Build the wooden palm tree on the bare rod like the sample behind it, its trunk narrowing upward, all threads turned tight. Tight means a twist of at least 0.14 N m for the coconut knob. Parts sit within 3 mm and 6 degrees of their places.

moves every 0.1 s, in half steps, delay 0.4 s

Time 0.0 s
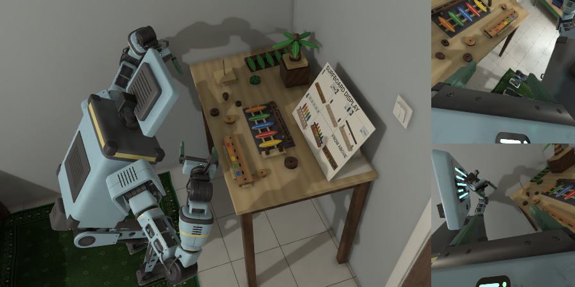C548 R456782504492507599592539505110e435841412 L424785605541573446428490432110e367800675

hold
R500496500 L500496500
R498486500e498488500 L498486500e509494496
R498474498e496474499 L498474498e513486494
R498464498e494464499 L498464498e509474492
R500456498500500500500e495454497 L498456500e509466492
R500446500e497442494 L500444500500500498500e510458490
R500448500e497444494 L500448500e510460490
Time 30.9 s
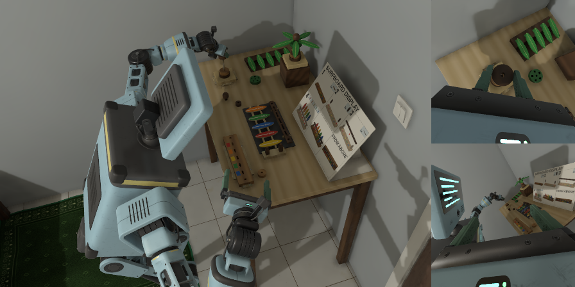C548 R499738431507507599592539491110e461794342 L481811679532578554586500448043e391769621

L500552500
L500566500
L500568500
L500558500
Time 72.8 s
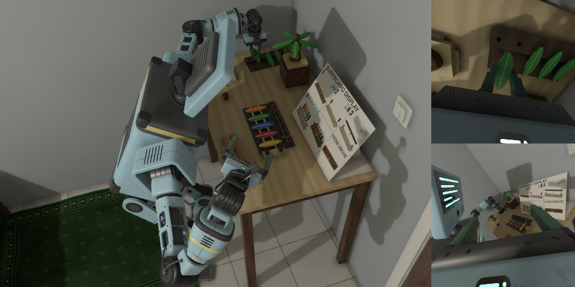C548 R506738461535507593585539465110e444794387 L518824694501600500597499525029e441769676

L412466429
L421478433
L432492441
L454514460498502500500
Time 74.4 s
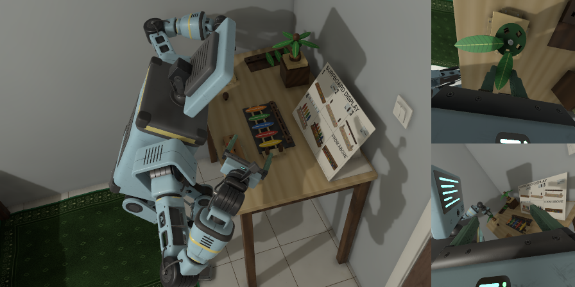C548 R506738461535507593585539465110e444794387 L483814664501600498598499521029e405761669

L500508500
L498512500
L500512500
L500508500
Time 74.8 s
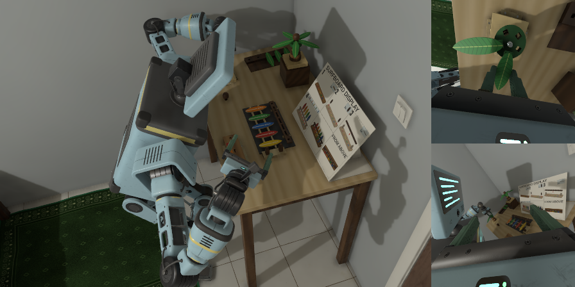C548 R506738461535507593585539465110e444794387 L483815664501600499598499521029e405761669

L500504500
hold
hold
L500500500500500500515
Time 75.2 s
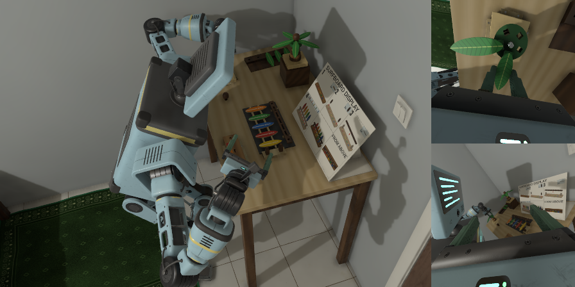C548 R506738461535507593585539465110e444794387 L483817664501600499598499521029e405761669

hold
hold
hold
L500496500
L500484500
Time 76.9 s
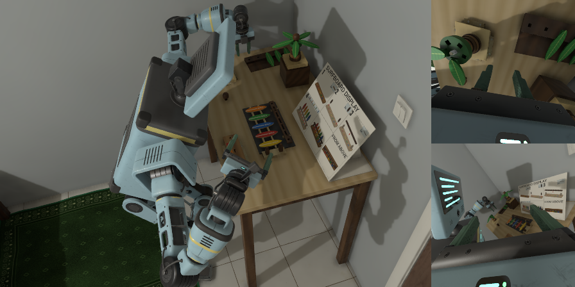C548 R506738461535507593585539465110e444794387 L509813683500600498597500523044e432766676

L572554550
L556554539
L535552526
L517540515
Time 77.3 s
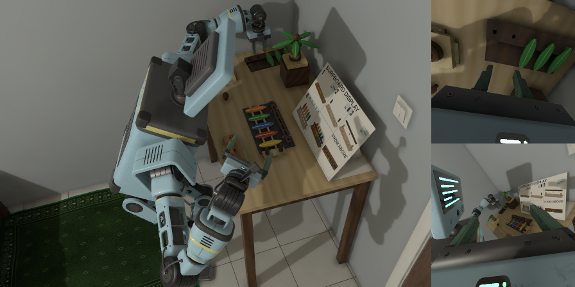C548 R506738461535507593585539465110e444794387 L529823697500600499597501525044e456774674

L505520507
hold
hold
hold
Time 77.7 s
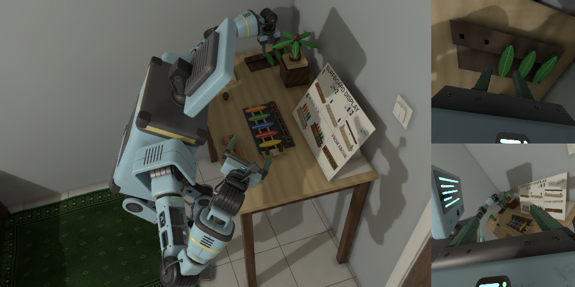C548 R506738461535507593585539465110e444794387 L541835705500600499597501525044e474780667

L498516502
L498532502500498500500
L500534500
L500526500
L500514500
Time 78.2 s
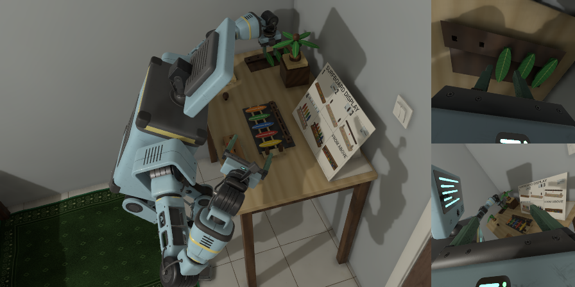C548 R506738461535507593585539465110e444794387 L541837706500600500597500525044e476781666

hold
hold
hold
L500500500500500500460
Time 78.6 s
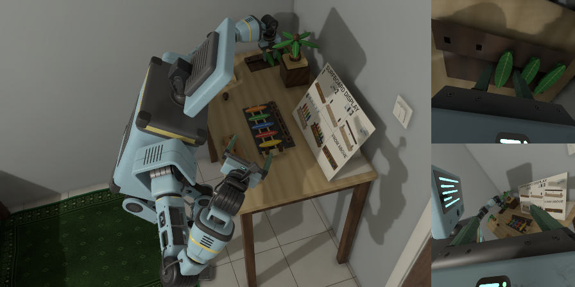C548 R506738461535507593585539465110e444794387 L541844707500600499596500526044e476783666

L500500500500500500460
L500500500500500500460
L500500500500500500470
hold
hold
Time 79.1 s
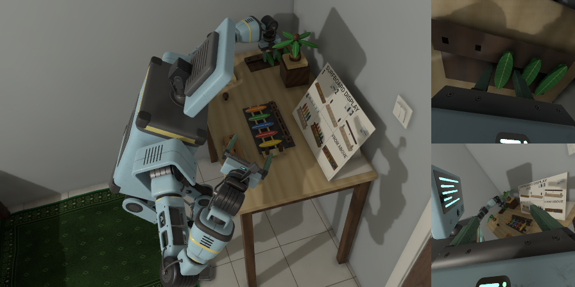C548 R506738461535507593585539465110e444794387 L541844707500600499596500526037e476783666

L500490500
L500476500
L492458499500516500500
L479446496500546500500
L464444492500574500500
L455450488500592500500
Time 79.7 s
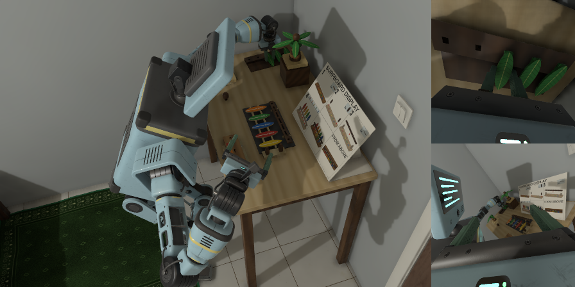C548 R506738461535507593585539465110e444794387 L541843706500600499597500526029e476783666

L451458487500602500500
L451466487498604500500
L451470489498604500500
L453472490500604500500
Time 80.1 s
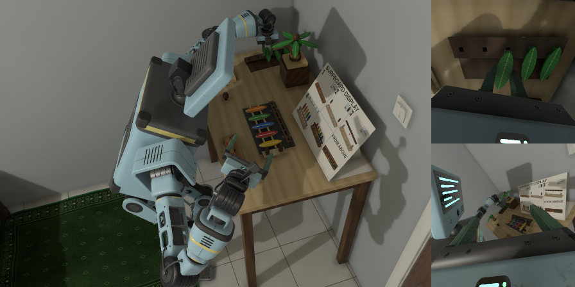C548 R506738461535507593585539465110e444794387 L537833706500600500600500496029e469779670

L453474490500604500500
L455476488500604502500
L455476488500604502500
L455478490500604500500
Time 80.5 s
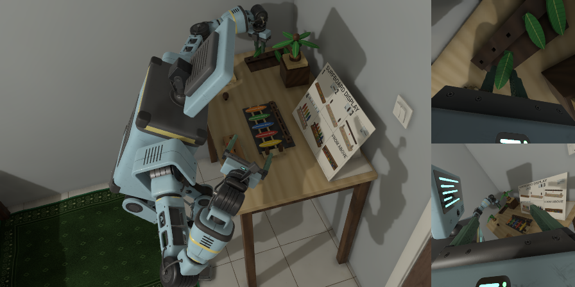C548 R506738461535507593585539465110e444794387 L527825703500600499570500428029e456774674

L453478490498604500500e450488505
L453478490500604502500
L453478488500604500500
L451480489500604502500
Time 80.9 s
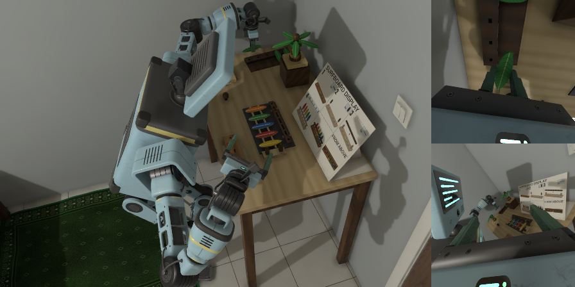C548 R506738461535507593585539465110e444794387 L517820700498600501500501400029e445770676

L449478489500604500500e444488496
L447478487500604500500
L441482486502604500500
L434486484502604500500
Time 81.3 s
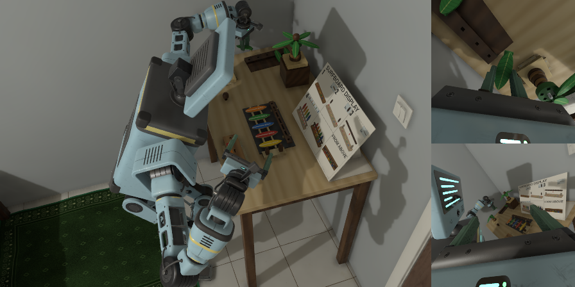C548 R506738461535507593585539465110e444794387 L506814697499600502424500435029e431765676

L440498485500586500500e438492485
L457520490500552502500e455500488
L477528494500524502500e474502493
L491516498500510500500
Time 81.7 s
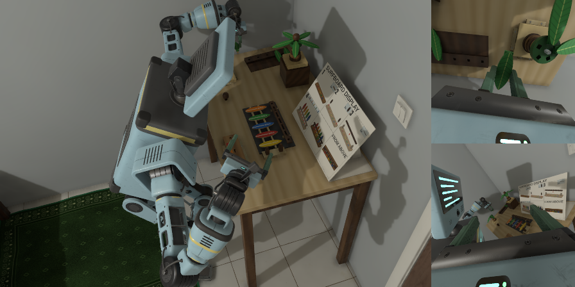C548 R506738461535507593585539465110e444794387 L496810694500600503400500497029e421763674

hold
hold
hold
L500502498500498502500
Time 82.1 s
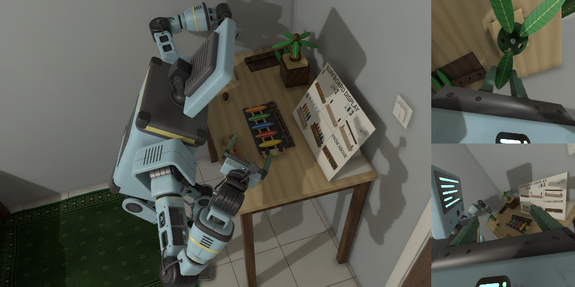C548 R506738461535507593585539465110e444794387 L486813692500600503408499539029e411762671

L497504496
L497506496498500502500
L498506500
L500506500500500500500
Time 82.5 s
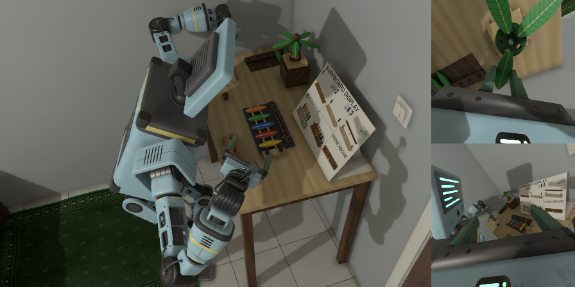C548 R506738461535507593585539465110e444794387 L486813691501600503409499541029e411762671

L500508500
L500510500
L500512500
L500512500
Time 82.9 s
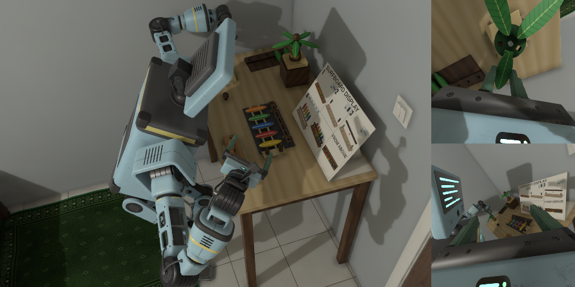C548 R506738461535507593585539465110e444794387 L485815691499600502408498540029e411762671

L500508500
hold
hold
hold
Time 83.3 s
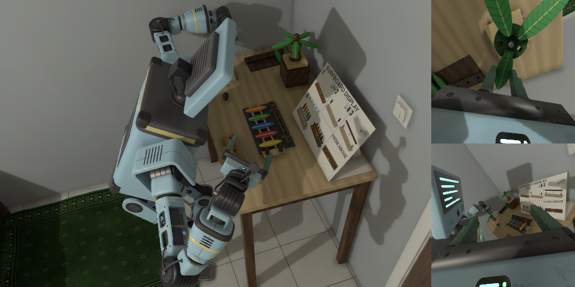C548 R506738461535507593585539465110e444794387 L485817691500600503408498540029e411762671

L500500500500500500515
hold
hold
hold
L500492500
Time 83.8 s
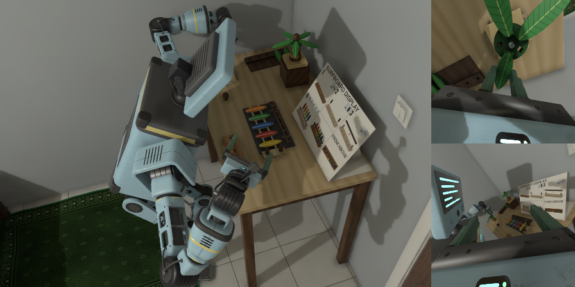C548 R506738461535507593585539465110e444794387 L485817691500600503408499540029e411762671

L500476500
L500462500500482500500
L502456502498452500500
L509460502498426500500e515502505
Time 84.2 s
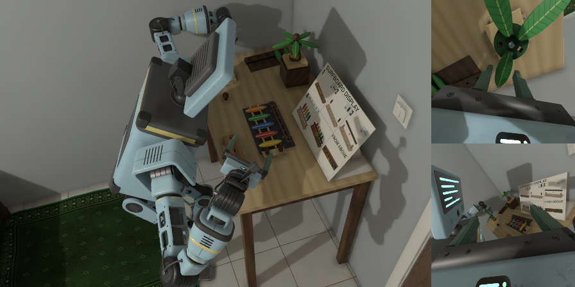C548 R506738461535507593585539465110e444794387 L485817691500600503408499540044e411762671

L513466504498412500500e520504507
L515472505500404500500e521500506
L518478507498402500500e523498506
L521484506498402500500e525498506
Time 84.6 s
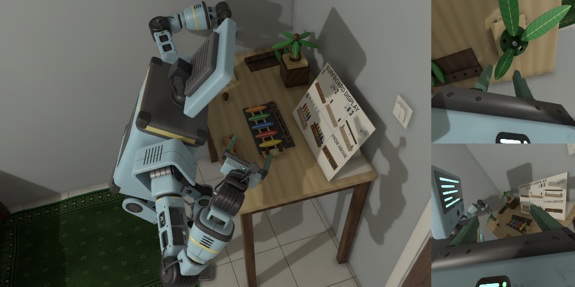C548 R506738461535507593585539465110e444794387 L486809691499600502402499518044e411761671

L526488507500402500500e532498506
L526490509500402500500e530504507
L528492511500404500500e532506506
L531490513500406500500e534508506
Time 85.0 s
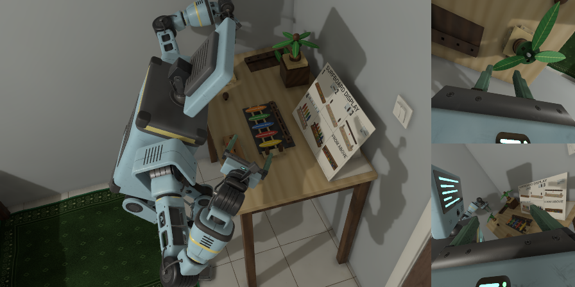C548 R506738461535507593585539465110e444794387 L489804693499600501413499450044e416761672

L535486512500410500500
L530484511500434500500
L515492505500468500500
hold
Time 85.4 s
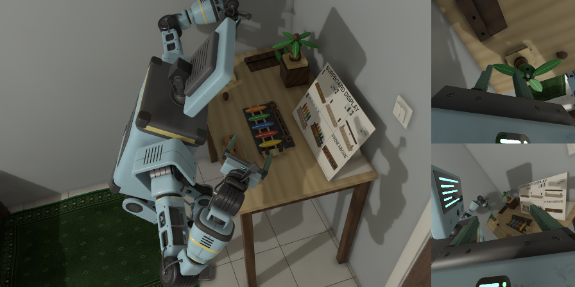C548 R506738461535507593585539465110e444794387 L495802695498600500467499406044e422761674

hold
hold
hold
B499502496
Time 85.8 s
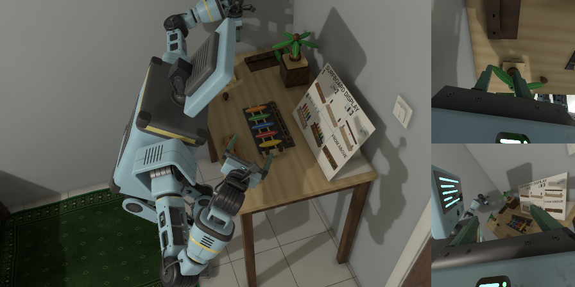C548 R506738461535507593585539465110e444794387 L500799697499600499506499400044e429763675

B495508483
B490517465
B485525450
B483530442
B483530440
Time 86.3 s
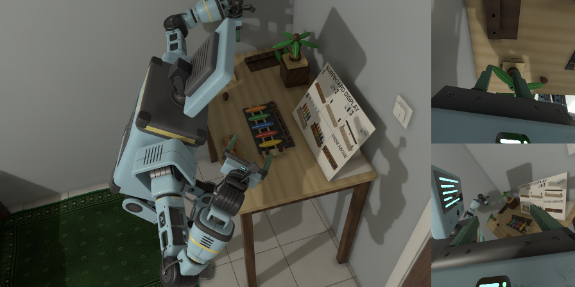C548 R506738460536507593585539465110e443794387 L500799696499600499505499400044e429763675

B485527446
B489521458
B493512476
hold
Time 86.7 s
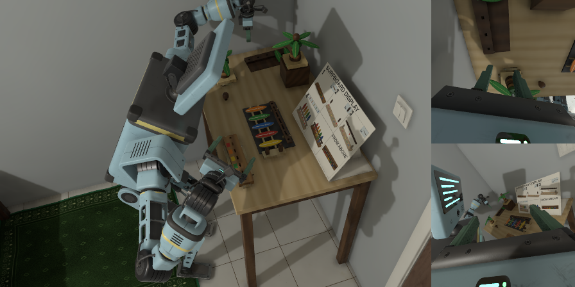C548 R491738459547507588580539454110e419794395 L516799694499600500492499400044e443763682

hold
hold
hold
hold
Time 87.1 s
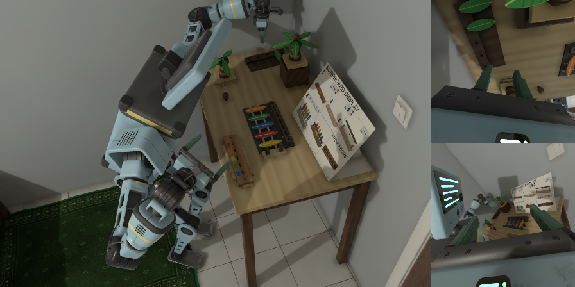C548 R477738461558507581573539444110e397794405 L532800690499600499479499402044e458763687

hold
hold
L473516509500476500500
L447534522500450500500
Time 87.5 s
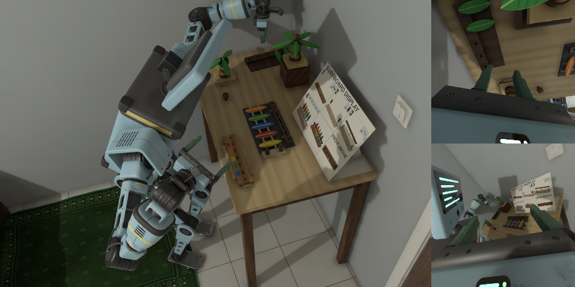C548 R477738460558507581573539444110e397794405 L532799689499600500479499402044e458763687

L436544530500426500500
L444550529500410500500e437488501
L476554527498404500500e474498501
L511556528498404500500e508504501
